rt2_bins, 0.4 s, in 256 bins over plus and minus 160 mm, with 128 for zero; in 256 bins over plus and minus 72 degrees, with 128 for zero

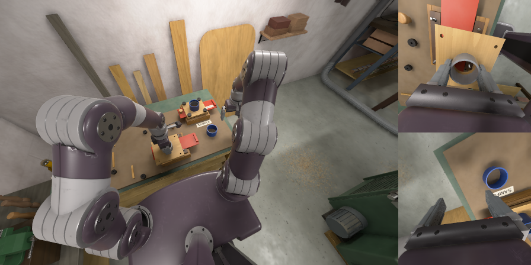R 404 -390 998, 1 0 -100, 23 97 0, 94. L 356 13 994, 1 0 -100, -100 0 -1, 61. Base. Camera 7 -28 1612, 50 -20 -84, -37 -93 0

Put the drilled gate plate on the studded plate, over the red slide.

0 128 128 128 128 128 128 0 125 117 120 128 128 128 116 128 128 128
